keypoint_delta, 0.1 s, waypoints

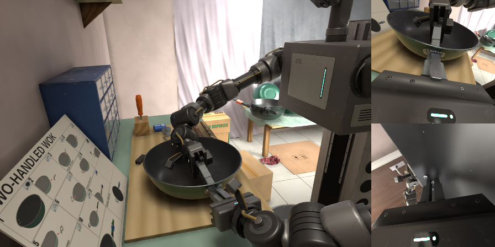R 52 400 535, 35 32 -88, 5 93 36, 8. L 64 409 503, -35 24 90, 93 0 36, 7. Base. Camera 475, -2 36 93, 100 5 0

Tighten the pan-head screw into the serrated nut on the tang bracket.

R500498500498498498498507502 L500500501494500498506500503 B500500500
